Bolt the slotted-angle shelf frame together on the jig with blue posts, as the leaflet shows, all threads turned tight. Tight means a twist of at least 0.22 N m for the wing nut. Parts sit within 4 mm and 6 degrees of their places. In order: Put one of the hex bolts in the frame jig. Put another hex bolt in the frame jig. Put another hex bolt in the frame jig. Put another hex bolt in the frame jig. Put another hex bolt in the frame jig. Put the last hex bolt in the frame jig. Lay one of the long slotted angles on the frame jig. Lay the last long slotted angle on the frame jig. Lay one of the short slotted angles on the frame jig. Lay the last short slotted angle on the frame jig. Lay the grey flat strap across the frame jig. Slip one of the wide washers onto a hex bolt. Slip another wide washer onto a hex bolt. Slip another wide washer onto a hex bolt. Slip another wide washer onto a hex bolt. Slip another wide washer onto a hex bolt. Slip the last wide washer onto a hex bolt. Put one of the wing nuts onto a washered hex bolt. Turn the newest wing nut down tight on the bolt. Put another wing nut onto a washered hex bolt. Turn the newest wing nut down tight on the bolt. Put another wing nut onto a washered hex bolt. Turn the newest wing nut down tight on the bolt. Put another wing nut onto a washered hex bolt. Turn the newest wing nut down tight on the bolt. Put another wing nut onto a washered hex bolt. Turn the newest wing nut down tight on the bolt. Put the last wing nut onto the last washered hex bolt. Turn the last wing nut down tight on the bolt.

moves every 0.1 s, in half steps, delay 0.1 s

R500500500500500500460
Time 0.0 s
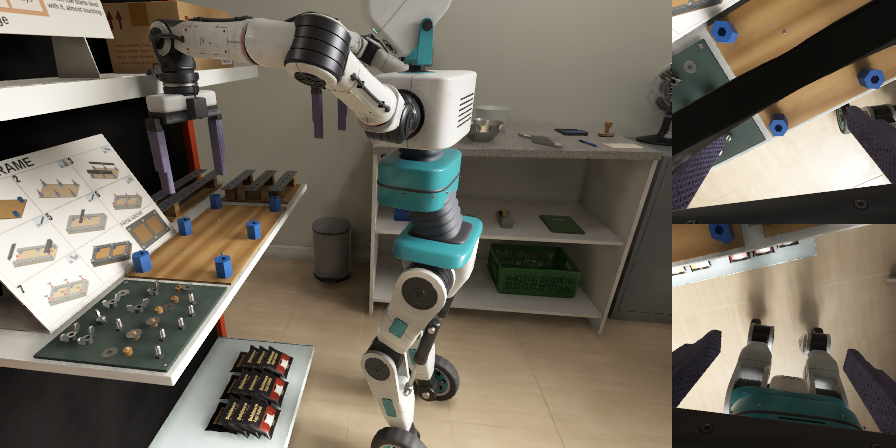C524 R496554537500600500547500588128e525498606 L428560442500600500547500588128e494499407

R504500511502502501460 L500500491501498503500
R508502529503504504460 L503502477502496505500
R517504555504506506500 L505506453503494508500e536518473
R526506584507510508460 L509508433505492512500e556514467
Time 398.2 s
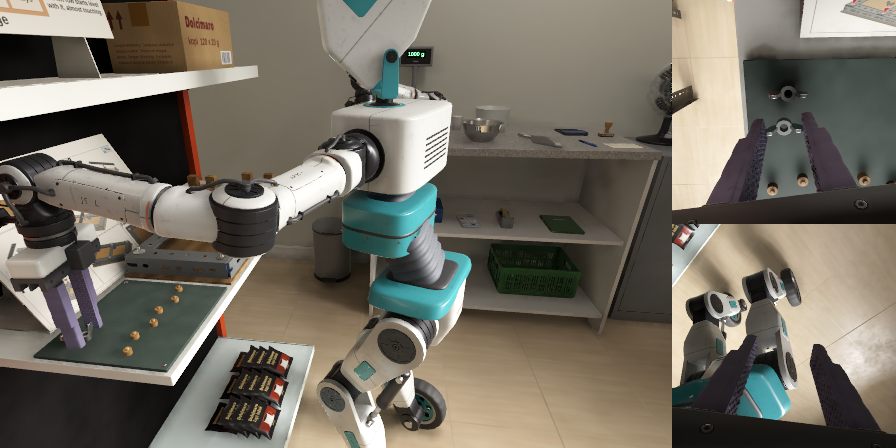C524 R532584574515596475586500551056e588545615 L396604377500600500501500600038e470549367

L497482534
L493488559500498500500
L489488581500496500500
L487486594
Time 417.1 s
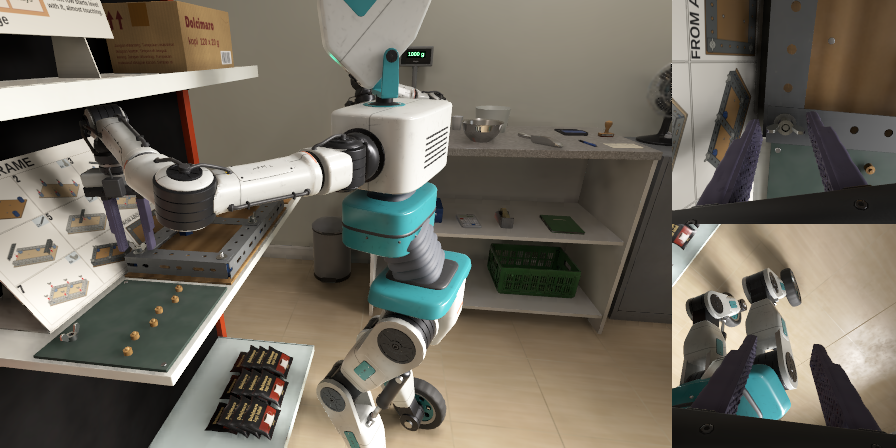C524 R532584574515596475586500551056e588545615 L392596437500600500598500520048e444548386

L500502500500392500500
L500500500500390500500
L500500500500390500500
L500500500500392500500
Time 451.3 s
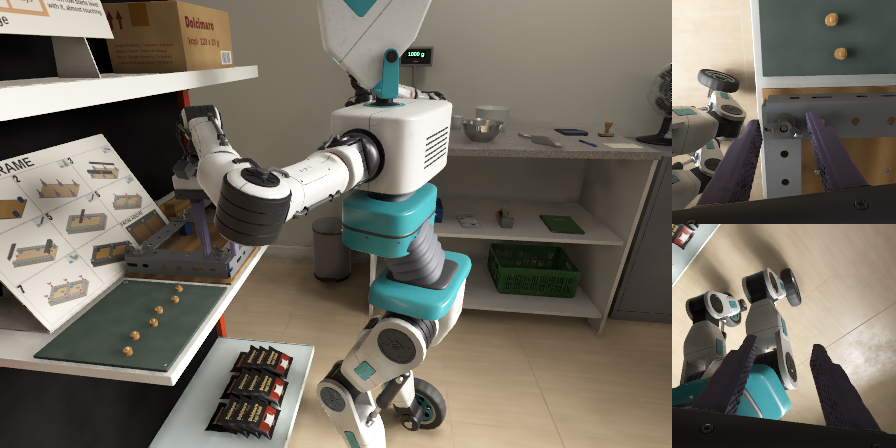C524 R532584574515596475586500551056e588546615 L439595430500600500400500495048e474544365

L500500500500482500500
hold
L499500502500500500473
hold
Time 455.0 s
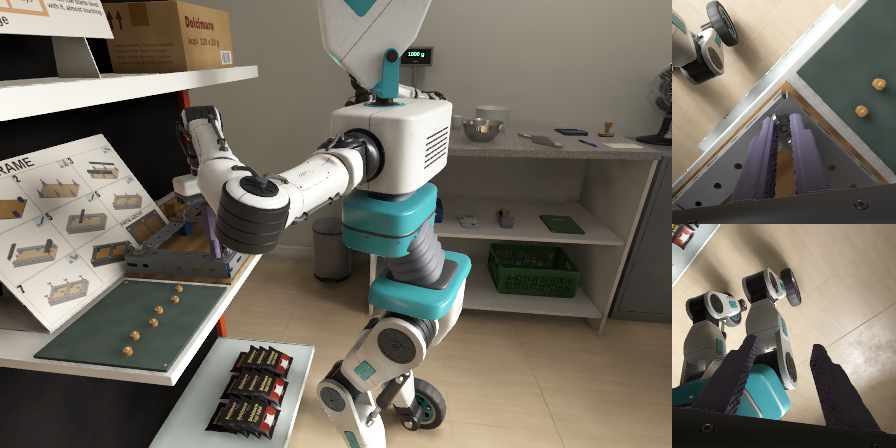C524 R532584574515596475586500551056e588545615 L439596430500600500426500432016e473547365

L502500501500420500500
L502500501500396500500
L500502500500392500500
L500500500500392500500e497504501
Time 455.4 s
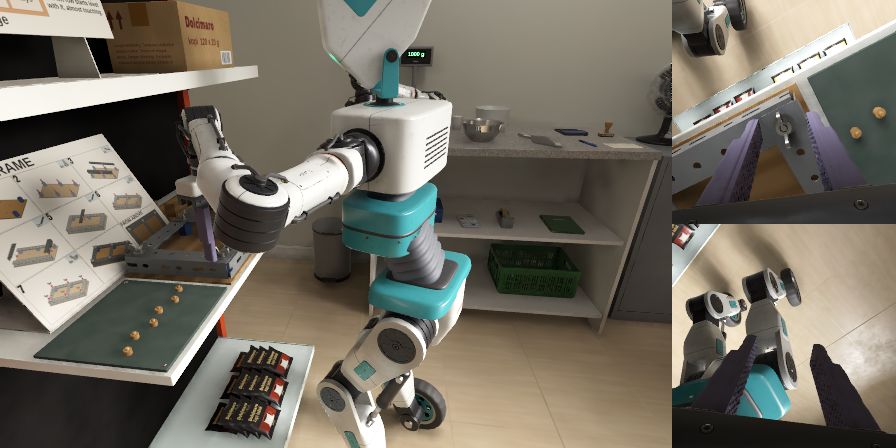C524 R532584574515596475586500551056e588545615 L439596430500600500463500407048e473546365

L500500500500392500500
L499500502500392500500
L500500500500392500500
L500500500500392500500
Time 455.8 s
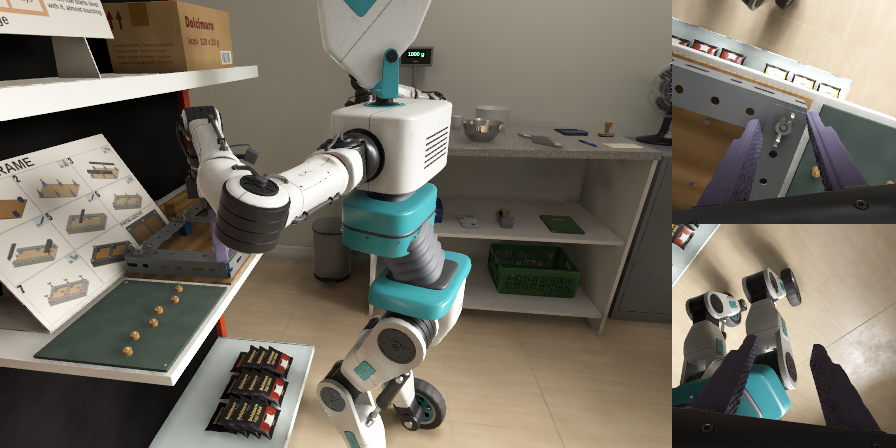C524 R532584574515596475586500551056e588545615 L439596430500600500542500409048e473547365

L500500500500392500500
L500500500500392500500
L500500500501392498500e497502501
L500500500501390498500
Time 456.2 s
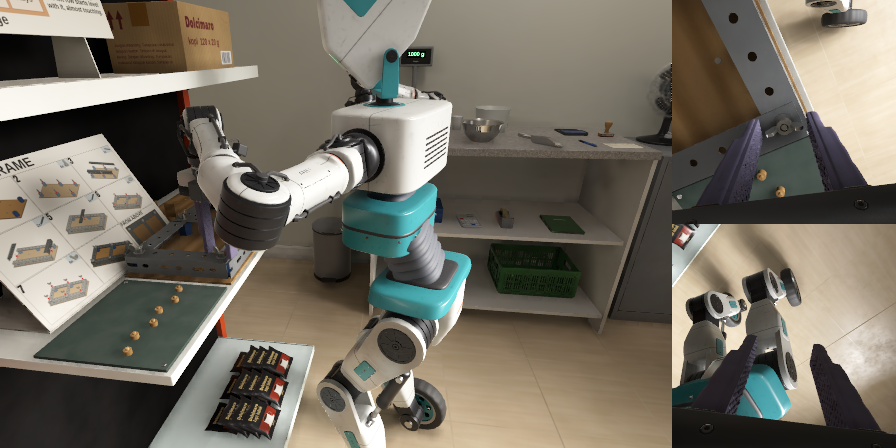C524 R532584574515596475586500551056e588545615 L439596430499600500595501468048e474546365

L500500500500390500500
L500500500498392499500
L500500500498392499500
L500500500501392498500
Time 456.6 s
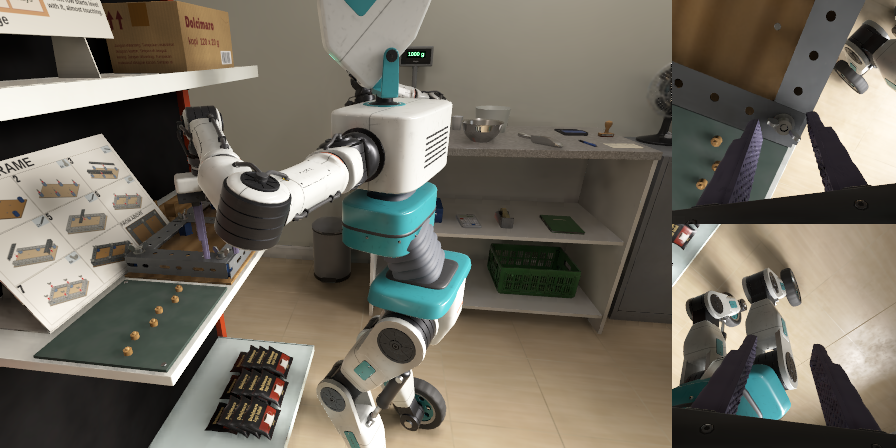C524 R532584574515596475586500551056e588545615 L439596430500600500588500548048e473545365

L500500500500392500500e501502498
L500500500500392500500
L500500500500392500500
L500500500500392500500
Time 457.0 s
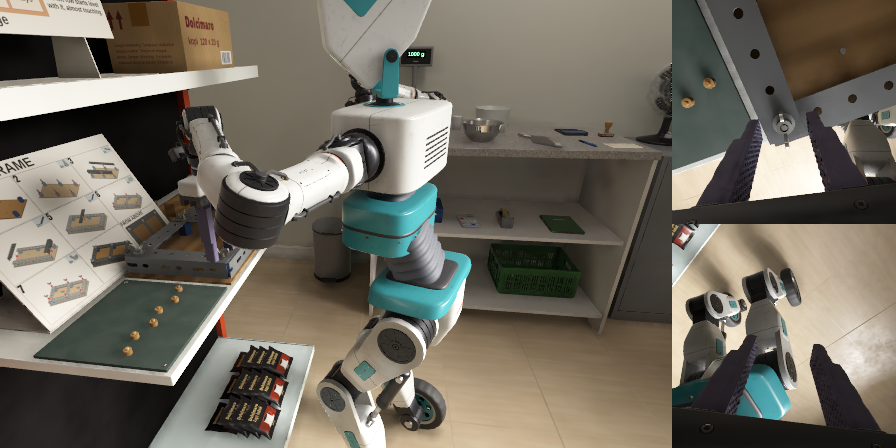C524 R532584574515596475586500550056e588545615 L439596430500600500526500597048e473545365

L500500500500392500500
L500500500500392500500e501502498
L500500500500392500500
L500500500500392500500
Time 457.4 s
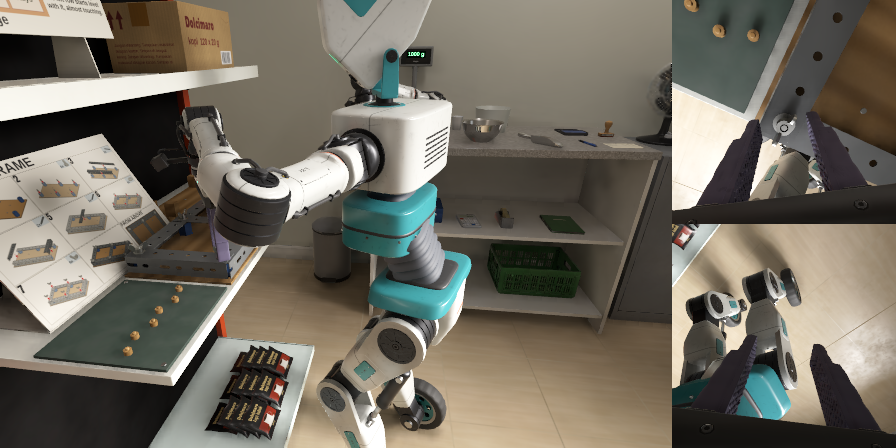C524 R532584574515596475586500551056e588546615 L439596430500600500447500585048e474545365

L500500500500392500500
L500500500502392501500
L500500500502398501460e503502499
L500500500500426500460
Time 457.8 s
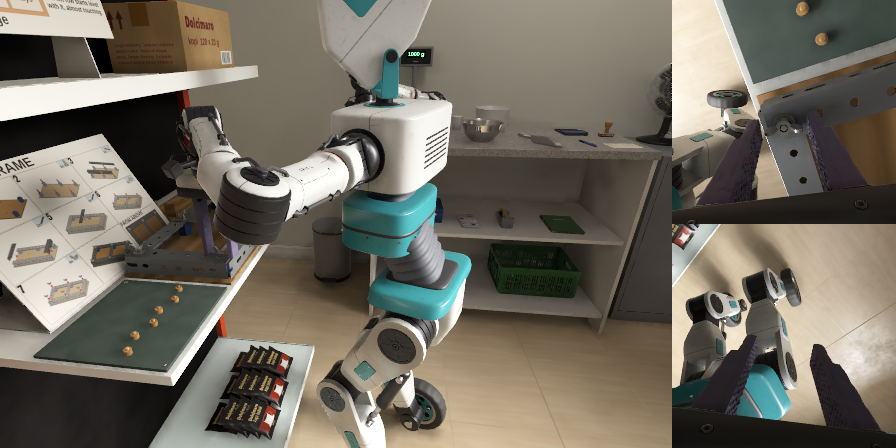C524 R532584574515596475586500551056e588546615 L439596430500600500402500520048e474544365

L500500500500458500460
L500500500500482500463
hold
hold
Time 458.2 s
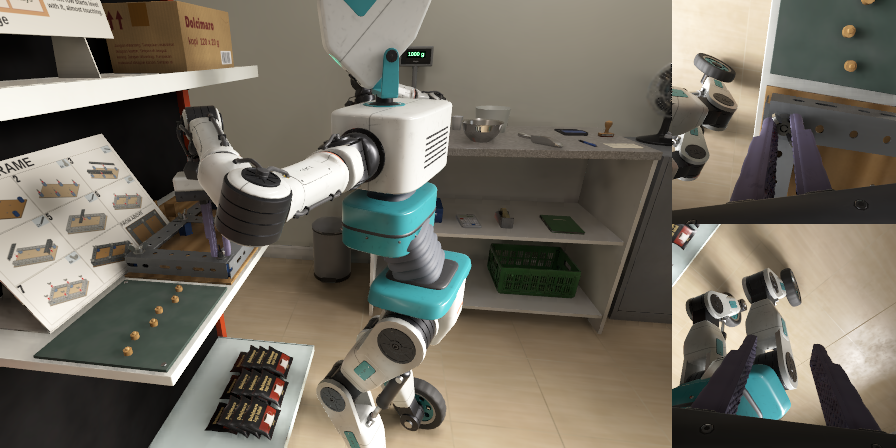C524 R532584574515596475586500551056e588545615 L439596430500600500402500482015e474544365

hold
hold
L500500500500546500500
L500500500500590500500
L500500500500606500500
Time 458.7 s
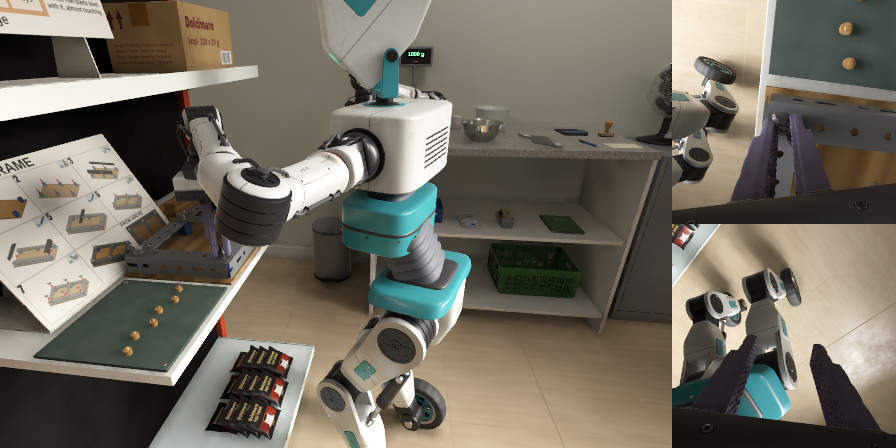C524 R532584574515596475586500551056e588545615 L439596430500600500400500496015e474544365

L500500500500608500500
L500500500500608500500
L500500500500608500500
L500500500500608500500e498508499
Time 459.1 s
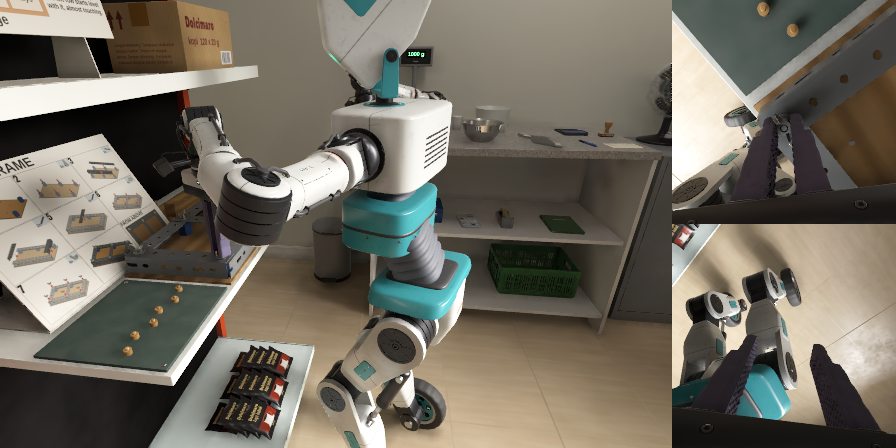C524 R532584574515596475586500551056e588545615 L439596430500600500427500569015e474544365

L500500500500608500500
L500500500500610500500
L500500500500610500500
L500500500500608500500
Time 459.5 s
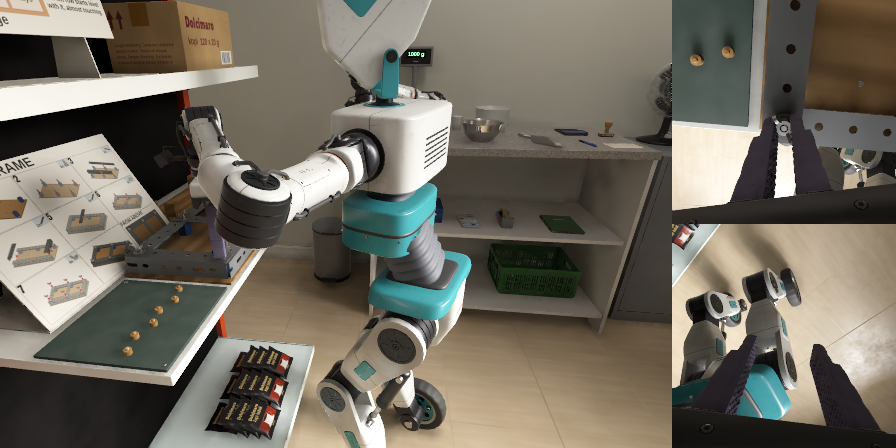C524 R532584574515596475586500551056e588545615 L439596430500600500501500600015e474545365

L500500500500608500500
L501500498500608500500
L501500498499608502500e498508499
L501500498499608502500
